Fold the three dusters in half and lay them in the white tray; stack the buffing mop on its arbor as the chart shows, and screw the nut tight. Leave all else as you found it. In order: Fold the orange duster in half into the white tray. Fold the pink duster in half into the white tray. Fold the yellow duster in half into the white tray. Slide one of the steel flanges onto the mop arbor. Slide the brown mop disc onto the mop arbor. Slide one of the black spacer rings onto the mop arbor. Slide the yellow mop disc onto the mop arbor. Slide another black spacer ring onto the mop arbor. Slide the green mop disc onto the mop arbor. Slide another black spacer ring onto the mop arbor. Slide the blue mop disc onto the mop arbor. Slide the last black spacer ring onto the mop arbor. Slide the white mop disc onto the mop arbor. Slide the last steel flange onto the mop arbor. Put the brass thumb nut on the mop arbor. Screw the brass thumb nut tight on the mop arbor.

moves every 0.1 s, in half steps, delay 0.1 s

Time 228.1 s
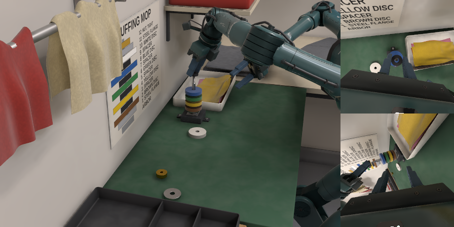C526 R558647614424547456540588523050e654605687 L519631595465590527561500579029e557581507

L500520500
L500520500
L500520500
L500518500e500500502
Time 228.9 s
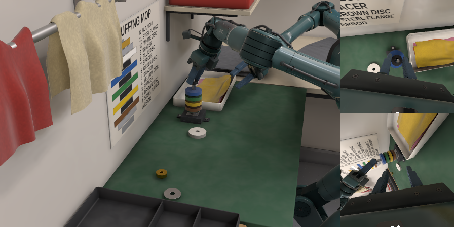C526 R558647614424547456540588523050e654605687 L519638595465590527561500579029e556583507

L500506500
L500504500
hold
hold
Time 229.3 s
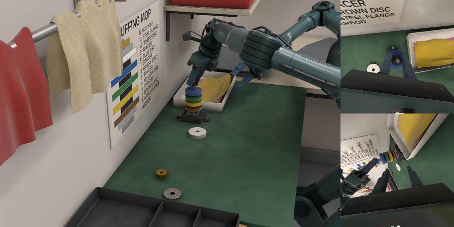C526 R558647614424547456540588523050e654605687 L519640595465590527561500579029e556583507

hold
L500508500
L500514500
L500516500
L500512500
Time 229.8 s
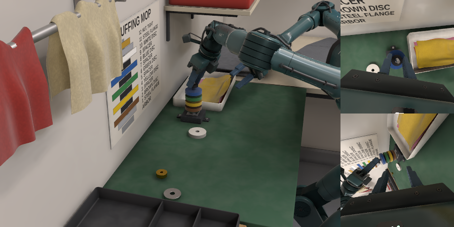C526 R558647614424547456540588523050e654605687 L519642595465590527561500579029e556584508

L500510500
L500508500
L500506500
L500504500
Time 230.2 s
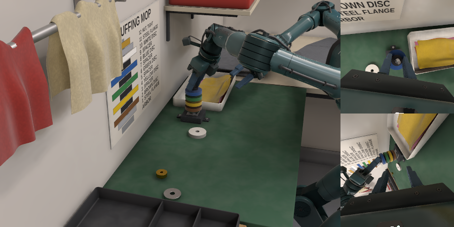C526 R558647614424547456540588523050e654605687 L519644595465590527561500579029e555585508

hold
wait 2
L500500500500500500516
hold
hold
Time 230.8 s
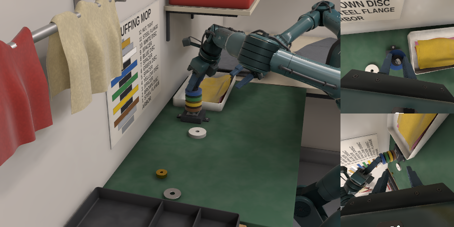C526 R558647614424547456540588523050e654605687 L519644595465590527561500579029e555585508

hold
hold
hold
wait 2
L505488497
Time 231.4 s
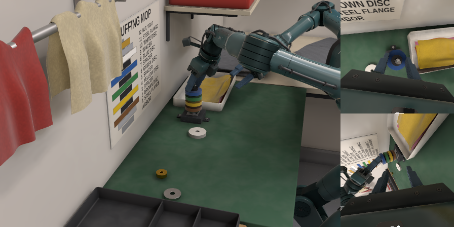C526 R558647614424547456540588523050e654605687 L519644595465590527561500579045e555585508

L511478492
L525472482
L538474476
L541478470e511472467
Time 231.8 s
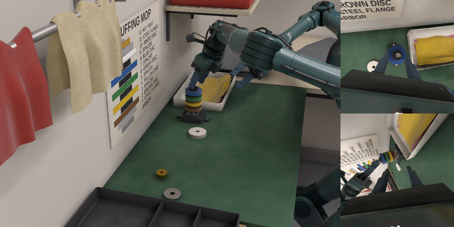C526 R558647614424547456540588523050e654605687 L523640592465590527561500579045e556583505

L533486467498500500509
L512494459498498498500
L491504452500496498519
L481512440500496500500
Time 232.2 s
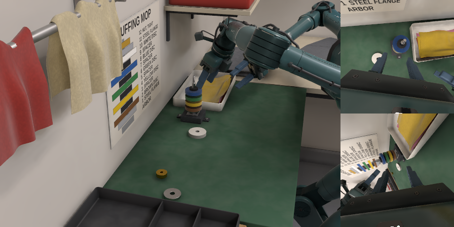C526 R558647614424547455540588523050e654605687 L528637584465590526560500580059e558579497

L478516434500496500510
L479520440500494500500
L483524455500494500500e503508466
L488532472500494500500e501508482
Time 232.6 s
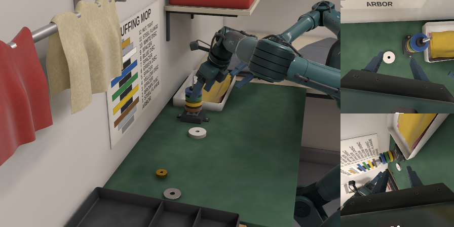C526 R558647614424547456540588523050e654605687 L523641571464590525557500582073e558582485

L491542482498492500500e497512493
L494556489498492500500e492520501
L495564491500492500500e490526502
L495566491500492500500e489528504
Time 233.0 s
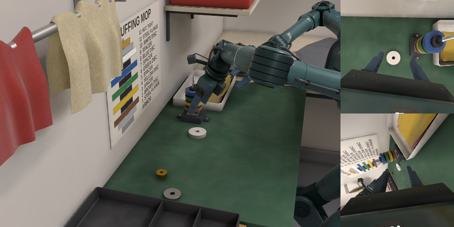C526 R558647614424547456540588523050e654605687 L521651568462590523552500585073e558585483

L495562493500492500500e491524507
L496548497500494500500
L498532498500494500500
L500516498
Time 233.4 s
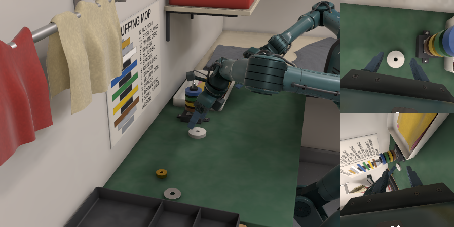C526 R558647614424547456540588523050e654605687 L520663567461590521548500588073e556590484

L500504500500498500500
L500500500
hold
hold
L500510500
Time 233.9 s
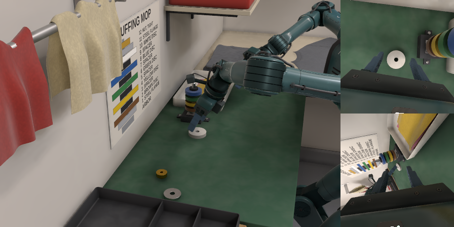C526 R558647614424547456540588523050e654605687 L520664566461590520546500589073e555591485

L500520502500500500497
L500524502
L500522500500500500496
L500518500
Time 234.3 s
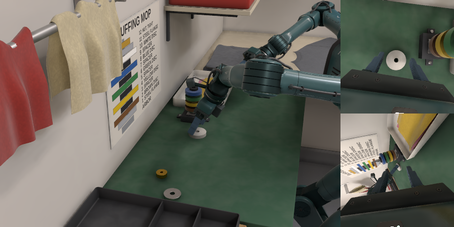C526 R558647614424547456540588523050e654605687 L520668567461590520546500589068e555593486

L500516500500500500497
L500514500
L502510500
hold
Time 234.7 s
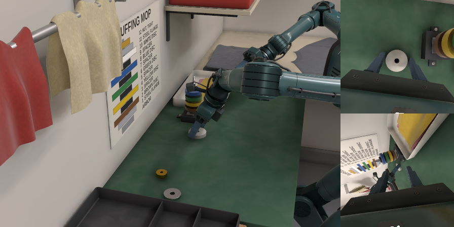C526 R558647614424547456540588523050e654605687 L520672567461590520546500589065e554595486

hold
L500500500500500500497
L500500500500500500496
hold
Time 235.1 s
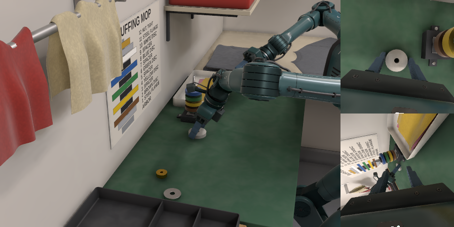C526 R558647614424547456540588523050e654605687 L521672567461590520546500589061e554595486

L500500500500500500497
hold
L500500500500500500497
hold
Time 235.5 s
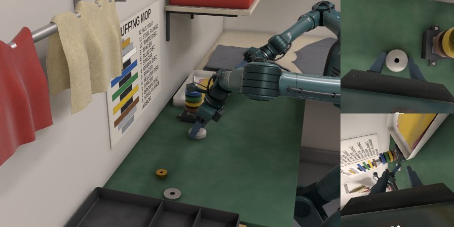C526 R558647614424547456540588523050e654605687 L521672567461590520546500589058e554595486

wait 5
L500500500500500500497
L498500500500500500496
L500500500500500500509
L500500502500500500497
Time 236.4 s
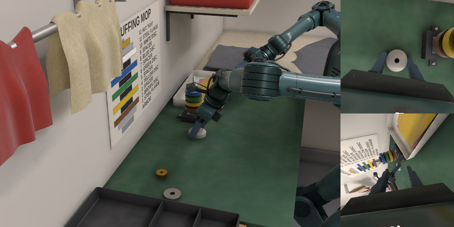C526 R558647614424547456540588523050e654605687 L520672567461590520546500589054e554595486

hold
L500500500
L500500500500500500496
L500500500500500500509
hold
L500500500500500500497
